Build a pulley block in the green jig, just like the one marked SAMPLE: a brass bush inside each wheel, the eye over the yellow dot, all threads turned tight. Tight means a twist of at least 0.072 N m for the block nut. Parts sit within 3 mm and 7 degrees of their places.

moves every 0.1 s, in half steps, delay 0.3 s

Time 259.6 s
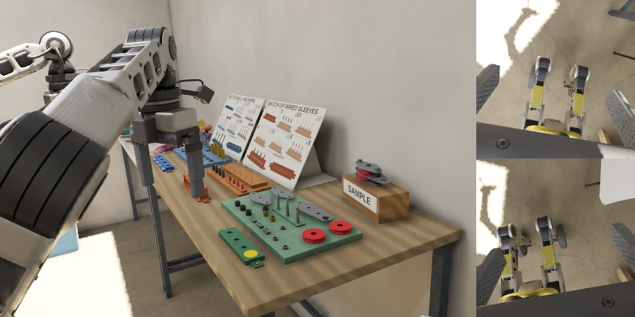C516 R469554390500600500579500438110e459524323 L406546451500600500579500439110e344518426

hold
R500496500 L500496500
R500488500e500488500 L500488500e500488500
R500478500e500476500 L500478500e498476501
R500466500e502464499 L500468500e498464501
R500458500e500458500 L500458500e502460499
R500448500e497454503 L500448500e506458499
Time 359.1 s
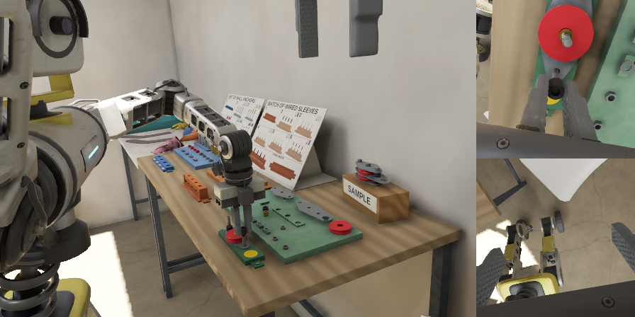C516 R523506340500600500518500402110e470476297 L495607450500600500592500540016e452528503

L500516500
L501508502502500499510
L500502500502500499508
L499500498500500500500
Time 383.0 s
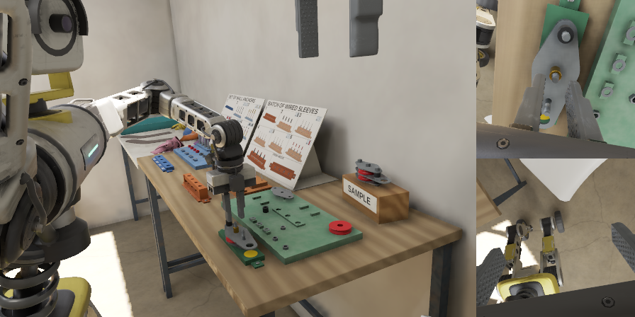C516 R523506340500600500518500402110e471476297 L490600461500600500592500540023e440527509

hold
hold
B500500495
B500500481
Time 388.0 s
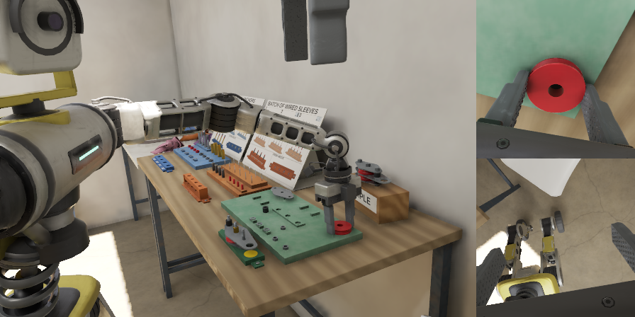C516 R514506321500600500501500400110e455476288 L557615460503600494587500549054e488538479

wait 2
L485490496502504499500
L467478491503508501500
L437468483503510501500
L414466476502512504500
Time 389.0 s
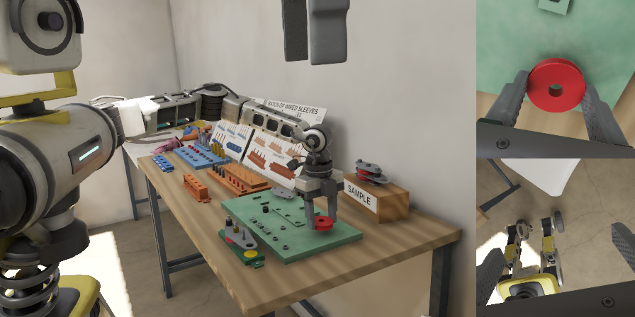C516 R514506322500600500501500400110e455476288 L542608456503600496591499541054e481532488

L394482470502514504500
L399486472503514503500
L421496477503512503500
L447504485503510501500
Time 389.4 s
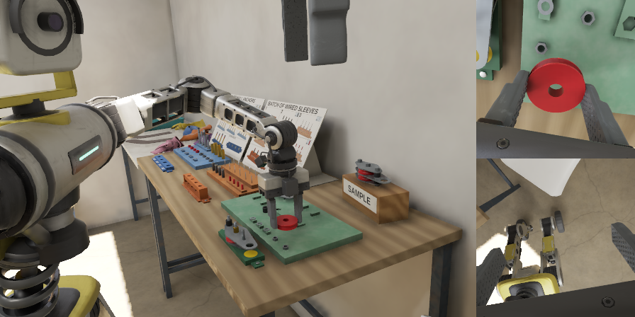C516 R514506321500600500501500400110e455476288 L519603450501600498595499531054e469527497

L474504492
hold
L500500500
L500500500
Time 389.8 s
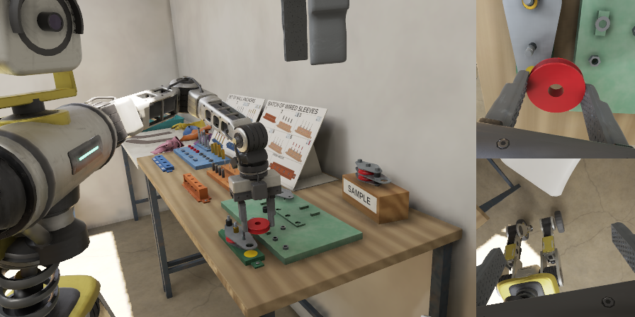C516 R514506321500600500501500400110e455476288 L503603446501600500597499523054e462527502

B500500501
B500500511
B500500529
R501500502 L499500503 B500500545
R500500504 B500500551
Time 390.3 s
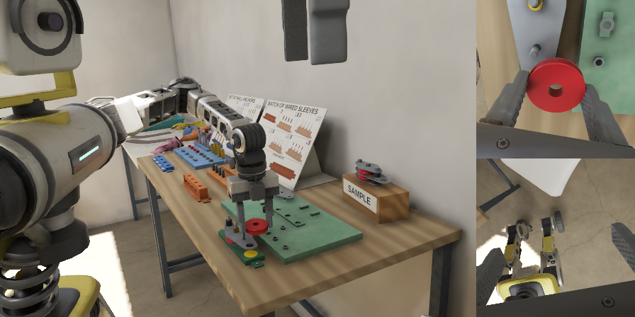C516 R514506322500600500501500400110e455476288 L503603446501600500597499524054e462527502

B500500547
R500500500 B500500533
B500500514
R500500496 L501500497
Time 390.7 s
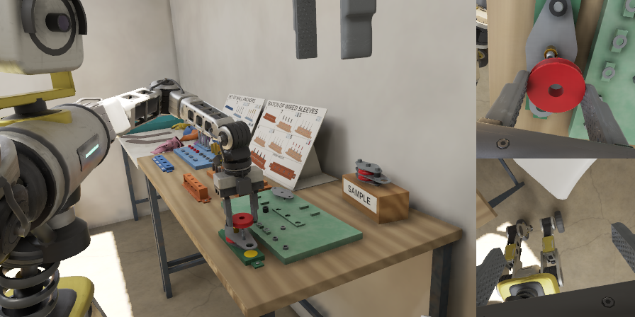C516 R521506336500600500514500401110e465476294 L494603457501600500593499536054e448527507

L501500497501500502500
hold
hold
hold
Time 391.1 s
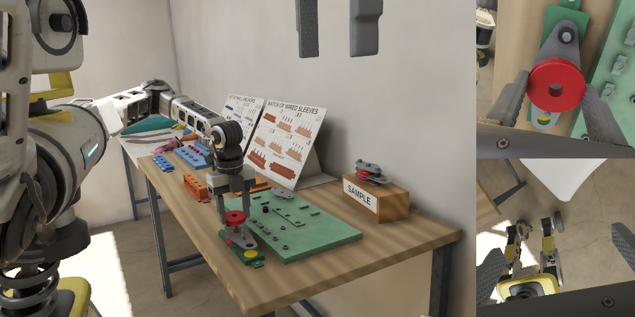C516 R523506340500600500518500402110e471476297 L490603460501600500592499540054e440527509

L498508501
L499516503
L499522503
L500520500
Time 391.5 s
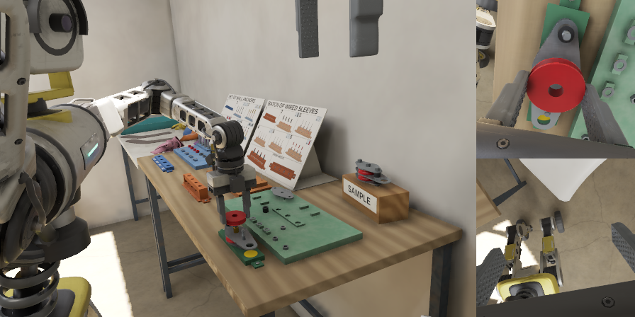C516 R523506339500600500518500402110e470476297 L491603460500600500592500540054e441527508

L500516500
L500512500
L500512500
L500510500
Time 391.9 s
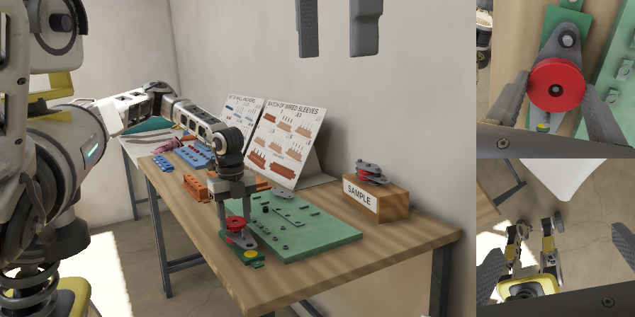C516 R523506340500600500518500402110e470476297 L490607460500600500592500540054e442529508

hold
hold
L500500500
hold
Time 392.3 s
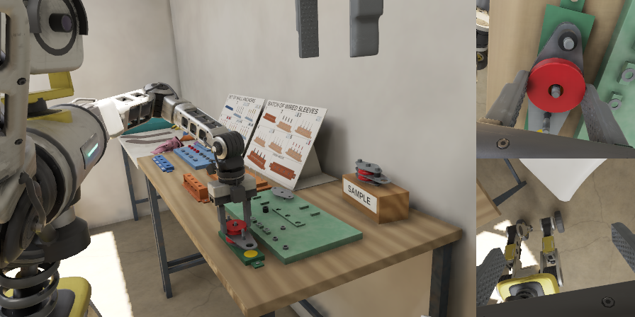C516 R523506340500600500518500402110e470476297 L490609461500600500592500540054e442530508

hold
L500506500
L500510500
L500510500
L500508500500500500510
L500506500500500500508
hold
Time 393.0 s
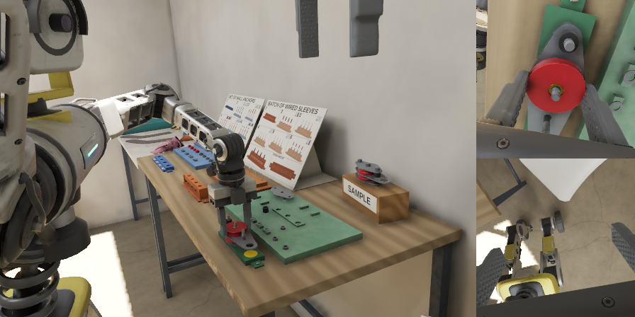C516 R523506339500600500518500402110e470476297 L490611461500600500592500540054e443530508

hold
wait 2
L500482500
L501464502
L502454504500494500500
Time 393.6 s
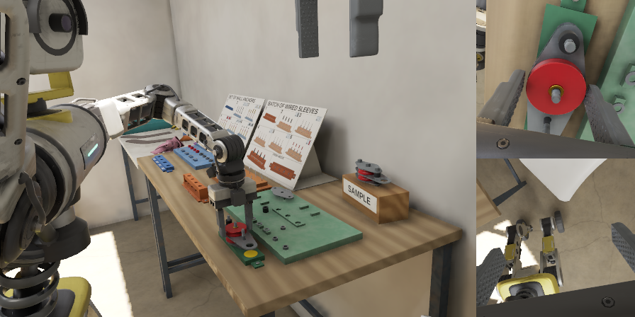C516 R523506339500600500518500402110e470476297 L490611460500600500592500540062e443531508

L504456509500488500500
L514468526500478500500
L525482546500470500464
L531494558500464500500
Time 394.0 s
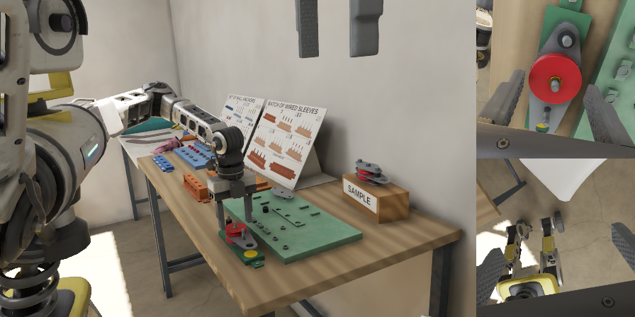C516 R523506339500600500518500402110e470476297 L490606461500600500592500540062e441529508

L535502566500464500500e497494499
L536506569501464502500e504494498
L539506570502464499500
L538510568502464499500
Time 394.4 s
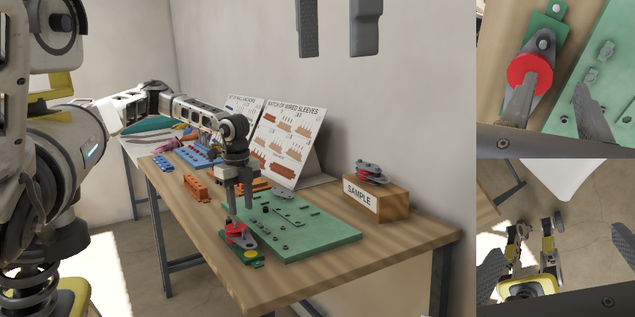C516 R523506340500600500518500402110e470476297 L496600469500600500581500559026e438528509

L537514567500464500500
L536514563500464500500
L531516558502464499500
L524514542502472499500
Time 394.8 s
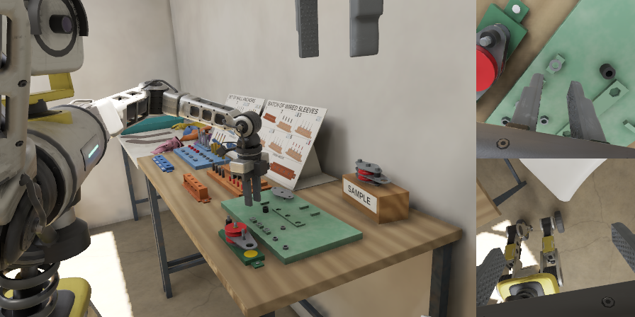C516 R523506340500600500518500402110e470476297 L503602482500600500565500576026e439528509

L513512523502480499500
L504512509
L502512504
L500508500500500500500
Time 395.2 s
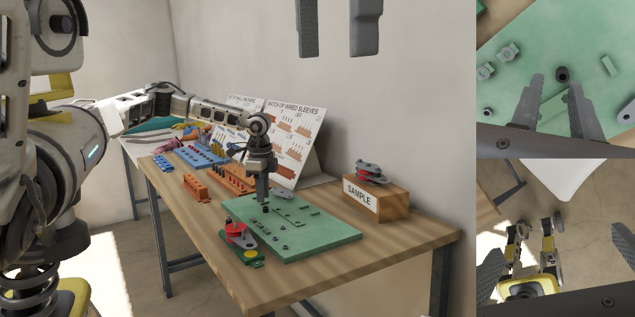C516 R523506340500600500518500402110e470476297 L511605495499600500541500591026e443529508

hold
hold
L500514500
L500526500
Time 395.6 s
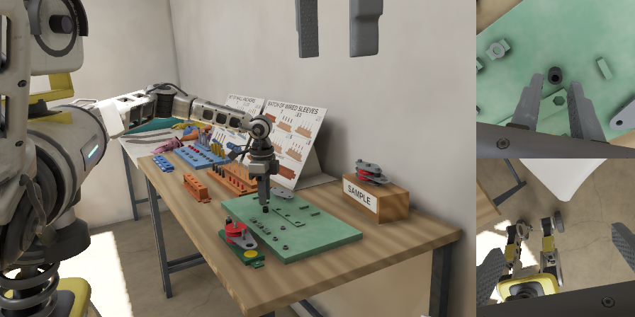C516 R523506339500600500518500402110e470476297 L512607497500600501537499593026e444530507

L500532500
L501530502
L501522502
L500512500
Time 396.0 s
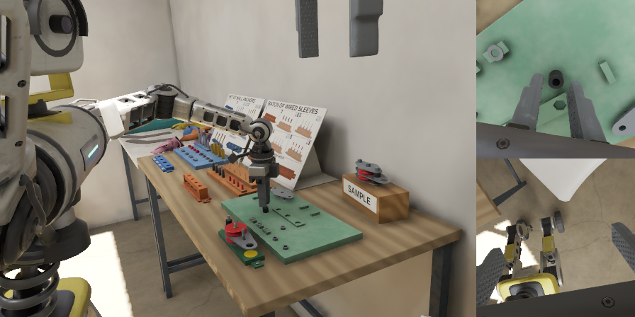C516 R523506339500600500518500402110e470476297 L512609497500600500537500593026e445531507

hold
hold
L500498500499500498474
hold
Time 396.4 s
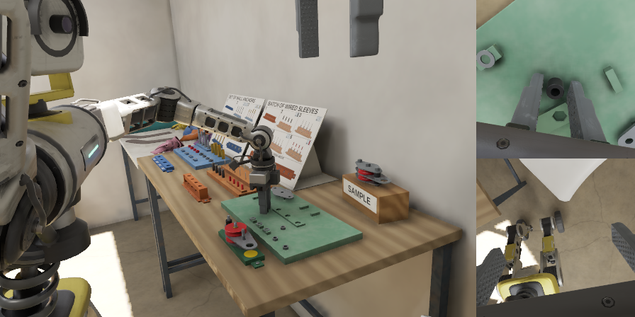C516 R523506340500600500518500402110e470476297 L512615497500600500537500593026e446533507

L500500500500500500500
hold
hold
L500500500
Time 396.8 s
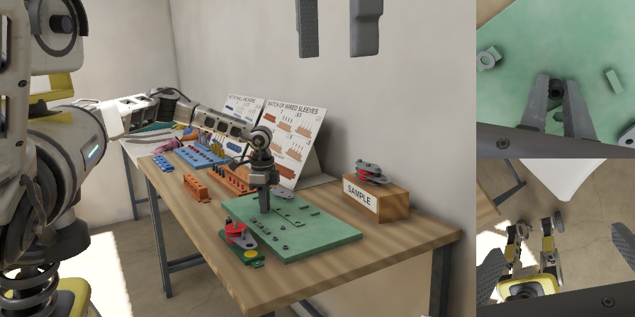C516 R523506339500600500518500402110e470476297 L512615497500600500537500593016e445533507

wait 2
L499492494500506500500
L495484485500514500500
L487474462500524500500
L479470439500532500500
L476470423500534500500e492478502
L473472418499534503500e502480499
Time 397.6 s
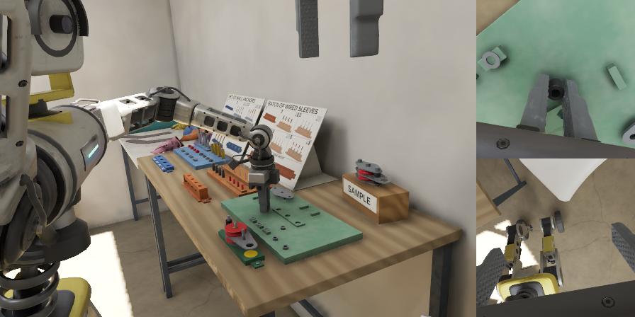C516 R523506340500600500518500402110e470476297 L512614496500600500540500592016e445532507

L473474413499536503500
L472478411498536501500
L471480412500536500500
L474480415500536500500
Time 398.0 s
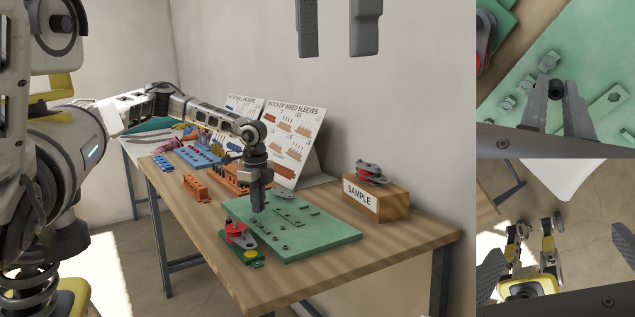C516 R523506339500600500518500402110e470476297 L506607480500600501562499578016e443529508

L474484420498536501500
L475490428498534501500e528486485
L484498450498526501500e523490487
L491504471500518500500
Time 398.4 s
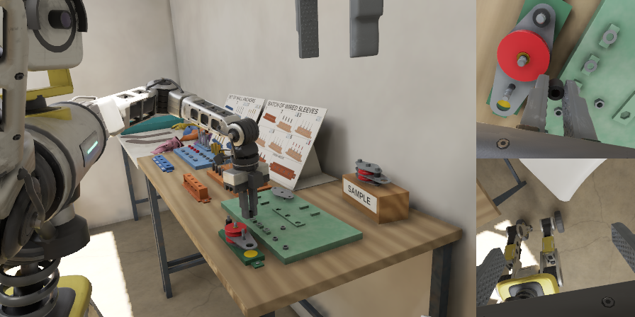C516 R523506339500600500518500402110e470475296 L500603464500600501579499561016e446527506

L497508488500510500500
L498512496
hold
hold
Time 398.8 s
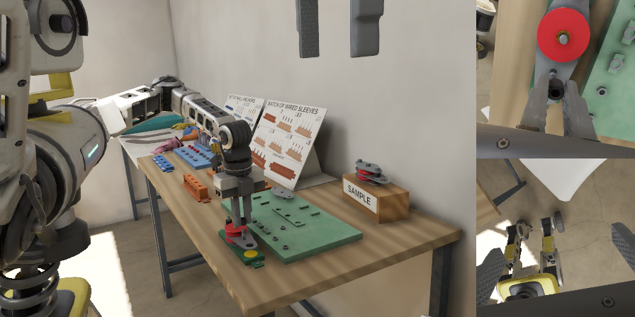C516 R523506339500600500518500402110e470476297 L495601451500600501591500541016e451525504

hold
L500502500
L500504500
L500508500
L501510502
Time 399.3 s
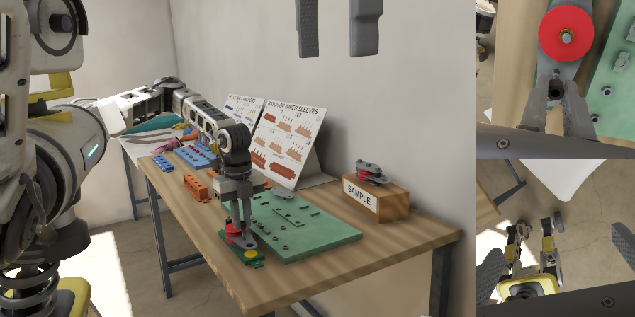C516 R523506340500600500518500402110e470476297 L495603450500600501592500540016e452526503

L500510500
L500510500
hold
hold
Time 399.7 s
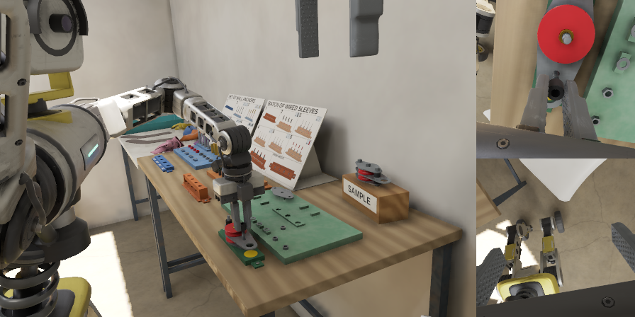C516 R523506339500600500518500402110e470476297 L495604450500600501592500540016e452527503

L500500500
hold
L500502500
L500510500
L500518500
L500522500
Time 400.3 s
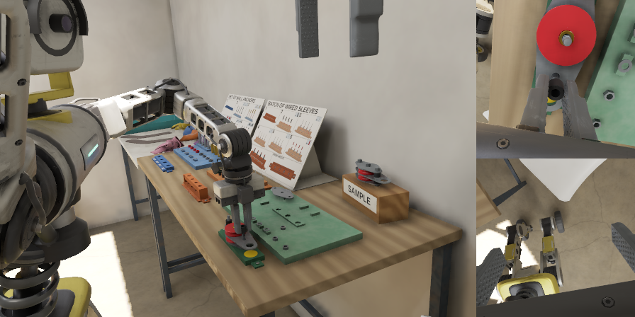C516 R523506339500600500518500402110e470476297 L495606450500600501592500540016e452527503

L500520500
L500514500
L500508500500500500510
L500502500500500500508
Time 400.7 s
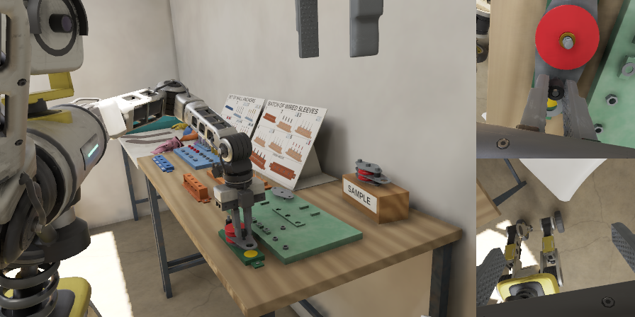C516 R523506339500600500518500402110e470476297 L495609450500600501592500540016e453529503

L500500500
hold
hold
hold
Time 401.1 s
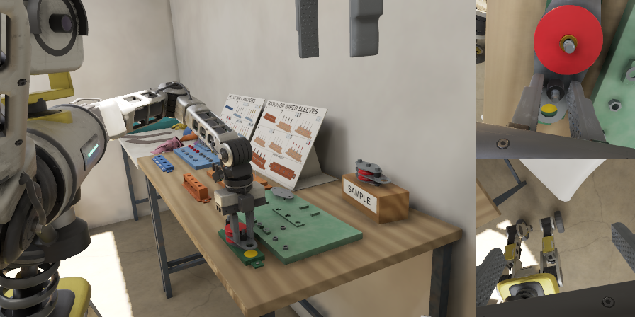C516 R523506339500600500518500402110e470476297 L495611450500600501592500540024e454530503

hold
L500484500
L500466500
L502452504
L504452514
L517464541
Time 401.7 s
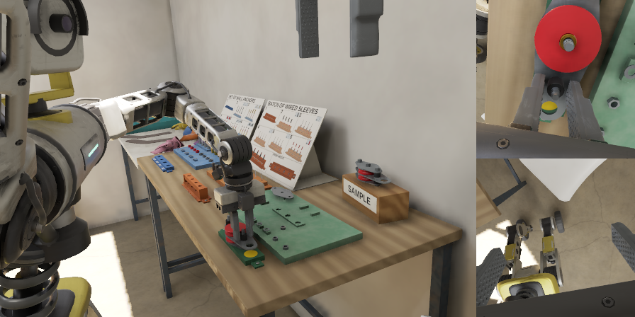C516 R523506340500600500518500402110e470476297 L495609450500600500592500540024e453529503

L527480569498500501540
L534492588498500501540e472494511
L537498595500500500535e479496507
L538502597
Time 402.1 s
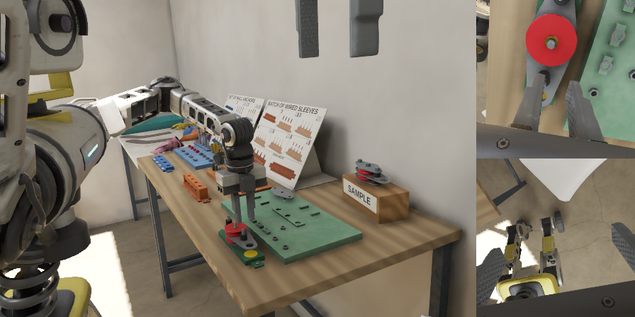C516 R523506339500600500518500402110e470476297 L497600456500600500592500540024e449526505

L536506598501498502500
L537506600
L539506599
L539508599
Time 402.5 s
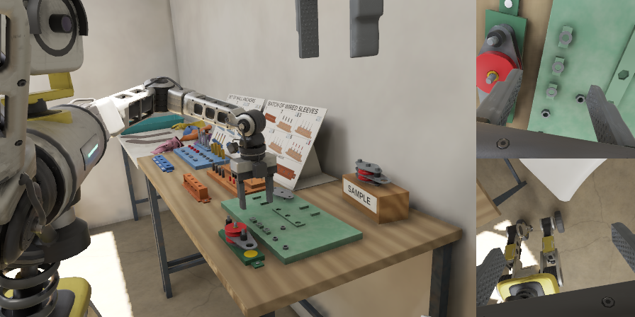C516 R523506339500600500518500402110e470476297 L506600476500600500592500540067e444526507

L538510597
L538512597
L540512596501498497500
L537514591
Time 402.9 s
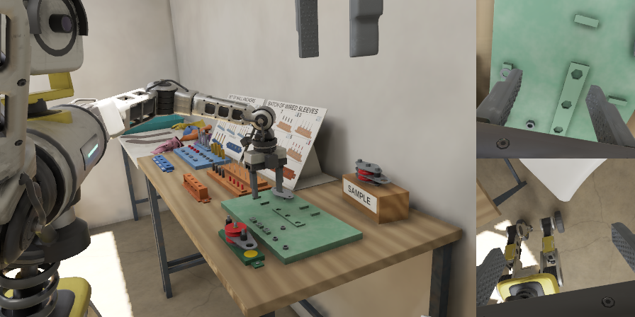C516 R523506339500600500518500402110e470476297 L515601497499600500591501541067e445528507

L535516585
L526518567
L519518546
L511516524
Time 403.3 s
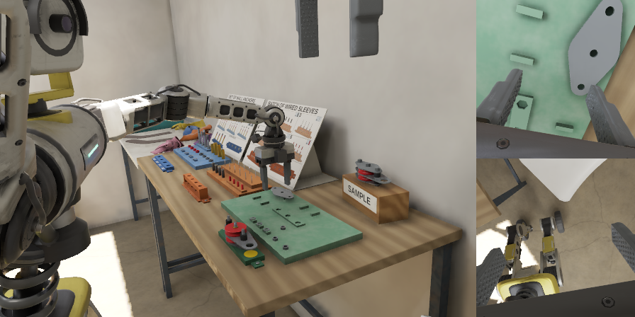C516 R523506340500600500518500402110e470476297 L522604515500600500591500542067e453532503

L505514506
L503510501
hold
hold
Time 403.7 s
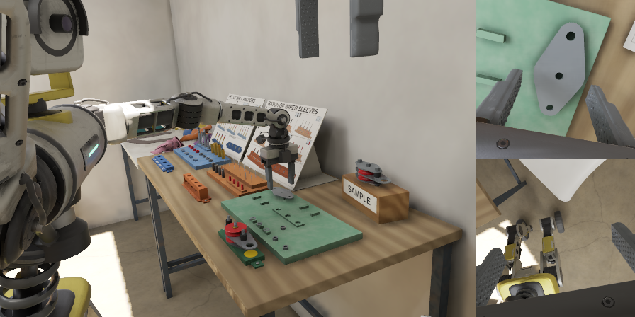C516 R523506339500600500518500402110e470476297 L527608526500600500591500542067e462537497

hold
L501510502500502500500
L502518504
L502524504500502500500
L501524502
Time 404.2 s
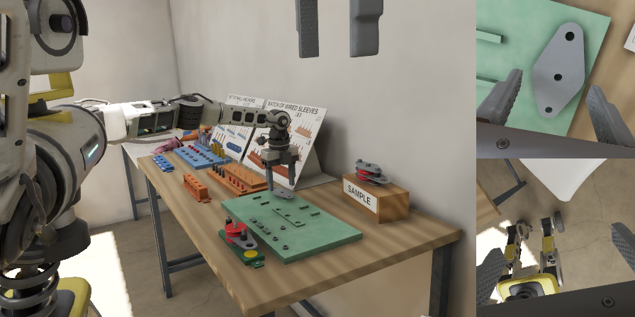C516 R523506339500600500518500402110e470476297 L527608526500600500591500542067e463538496

L500518500
L500510500
hold
hold
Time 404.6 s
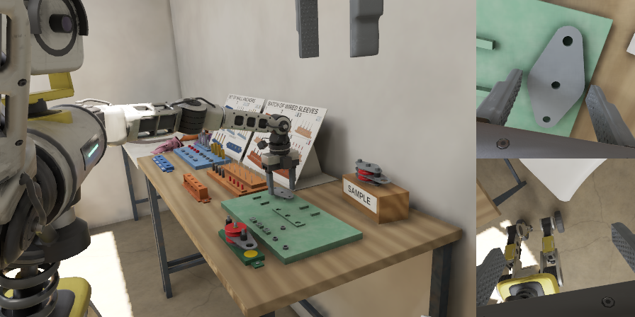C516 R523506340500600500518500402110e470476297 L528613526500600500591500540067e465541495

L500500500500500500460
L500500500500500500460
L500500500500500500460
L500500500500500500490
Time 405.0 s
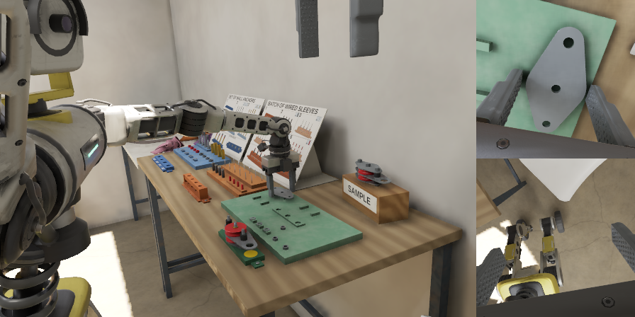C516 R523506339500600500518500402110e470476297 L528614526500600500591500540067e465542494

L500500500500500500490
L500500500500500500490
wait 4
L495488489
L487478477
L475474456e450454540
L467476438e441458538
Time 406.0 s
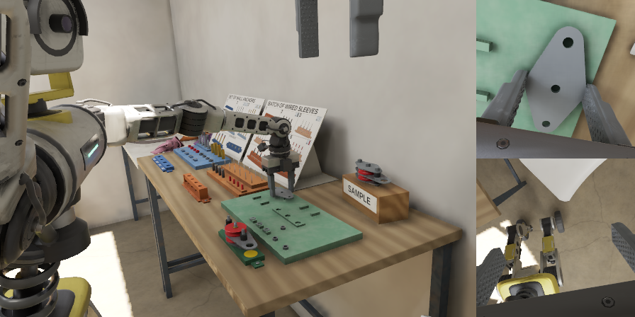C516 R523506339500600500518500402110e470476297 L528614526500600500591500540058e465542494

L460476424e439468535
L454476413e439476530
L450480406e445478523
L450482406
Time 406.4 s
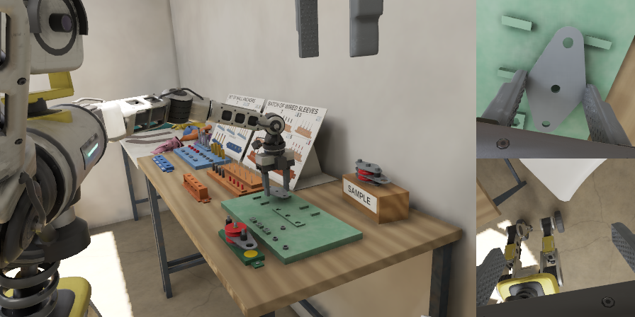C516 R523506340500600500518500402110e470476297 L522609516501600501591499540058e455534502

L450484406
L449484404
L451486404
L451488404
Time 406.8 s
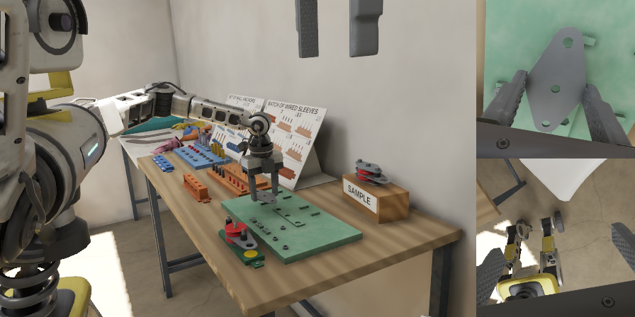C516 R523506340500600500518500402110e470476297 L511605496501600500591499540058e443529508

L452490405
L453494407e507490497
L459500420
L469506442
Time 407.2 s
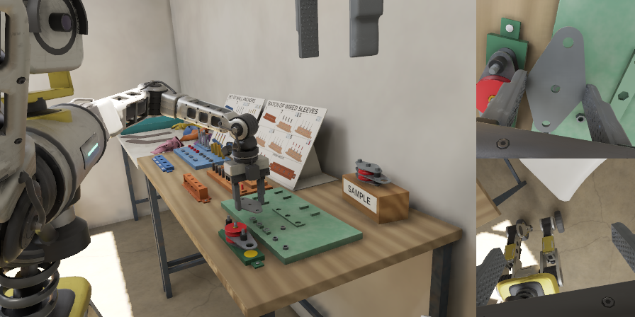C516 R523506340500600500518500402110e470476297 L499602476501600500591499540058e438528509

L482510466
L494512487
L499510498
hold
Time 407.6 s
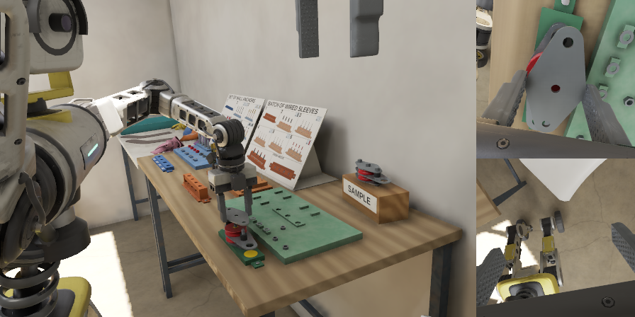C516 R523506339500600500518500402110e470476297 L491602462500600500591500540058e440527509

hold
L500500500
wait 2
L500502500
L500506500
L500508500
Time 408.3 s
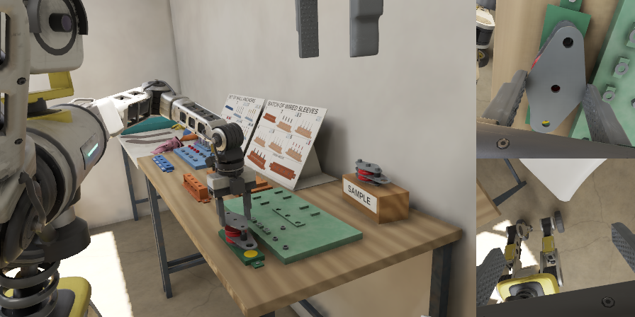C516 R523506340500600500518500402110e470476297 L490604461500600500591500540058e441528508

L500508500
L500510500
L498508501
hold
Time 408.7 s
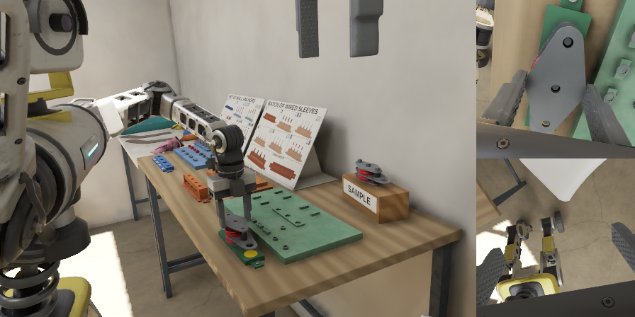C516 R523506340500600500518500402110e470476297 L490606461500600500591500540058e441528508

L500500500
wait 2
L500504500
L500506500
L500506500
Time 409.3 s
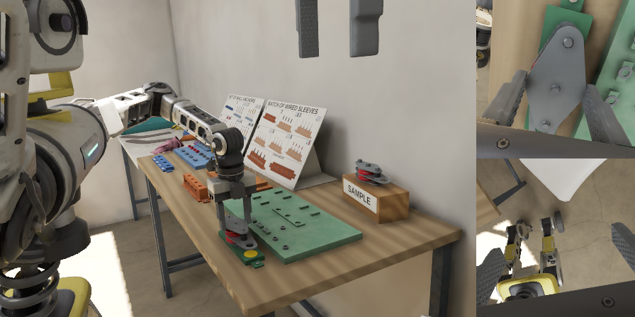C516 R523506340500600500518500402110e470476297 L490607461500600500591500540058e441529508

L500504500502500499510
L500502500500500500509
hold
L500500500500500500500
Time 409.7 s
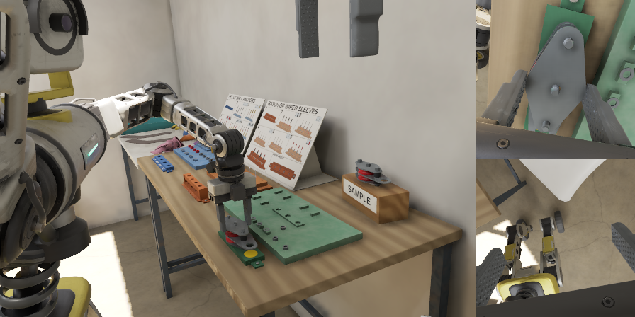C516 R523506340500600500518500402110e470476297 L490608461500600500591500540061e442529508

hold
hold
hold
hold
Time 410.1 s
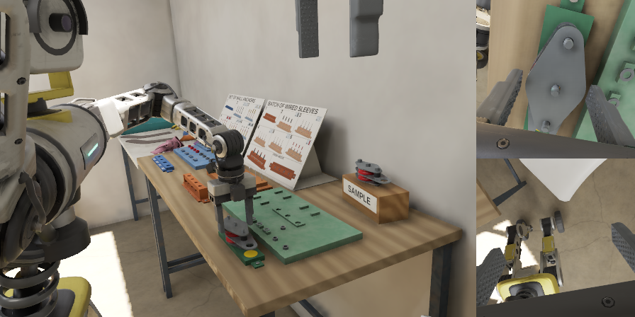C516 R523506340500600500518500402110e470476297 L490608461500600500591500540067e442529508

L500486500
L501472502
L506466513
L513468527
L527478554
L536494574500500500460
